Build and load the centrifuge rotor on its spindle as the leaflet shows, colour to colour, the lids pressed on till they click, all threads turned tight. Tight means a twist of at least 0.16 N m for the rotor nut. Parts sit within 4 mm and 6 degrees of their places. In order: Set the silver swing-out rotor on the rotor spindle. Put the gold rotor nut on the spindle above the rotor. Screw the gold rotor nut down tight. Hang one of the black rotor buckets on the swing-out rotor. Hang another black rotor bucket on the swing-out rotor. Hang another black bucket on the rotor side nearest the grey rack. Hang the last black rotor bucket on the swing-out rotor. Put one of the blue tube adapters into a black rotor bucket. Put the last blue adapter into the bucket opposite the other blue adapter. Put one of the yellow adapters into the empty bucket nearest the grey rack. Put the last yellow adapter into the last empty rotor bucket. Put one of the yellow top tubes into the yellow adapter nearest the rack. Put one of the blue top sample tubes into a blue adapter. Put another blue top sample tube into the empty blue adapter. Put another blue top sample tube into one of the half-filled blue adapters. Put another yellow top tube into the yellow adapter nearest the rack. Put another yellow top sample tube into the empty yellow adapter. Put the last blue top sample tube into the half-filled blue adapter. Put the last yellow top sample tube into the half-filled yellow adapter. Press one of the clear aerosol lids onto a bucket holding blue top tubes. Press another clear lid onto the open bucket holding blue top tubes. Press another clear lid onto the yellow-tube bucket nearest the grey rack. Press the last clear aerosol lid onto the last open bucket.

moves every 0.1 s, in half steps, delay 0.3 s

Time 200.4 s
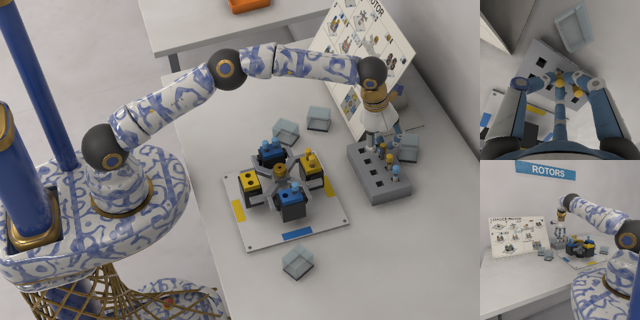C547 R546845571514599504533499406014t500485647i513507647m487508647e456777575

Ri490494494
hold
Ri491495495
hold
hold
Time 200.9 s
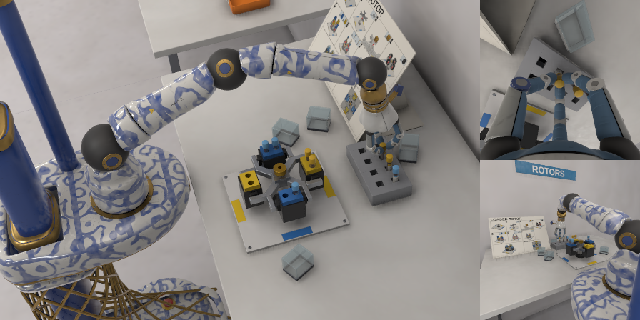C547 R546845571514599504533499406011t500486646i511506646m488507646e456777575

R500476500
R500450500
R499418499
R499400499
R494404497
R486418494
R458432485499498501500
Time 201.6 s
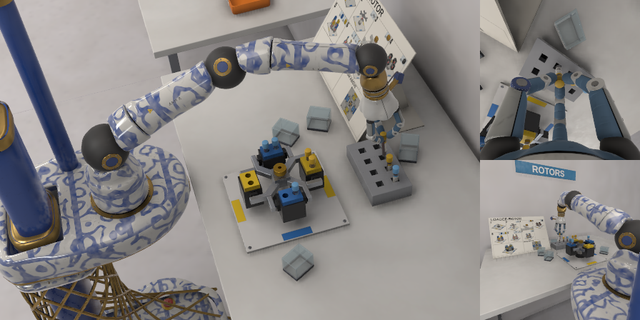C547 R546830571515599504533499406011t500486646i511506646m488507646e456773572

R427442475
R400452468500496503500e414400546
R388464460
R384472459498496504500
R381478459498496504500
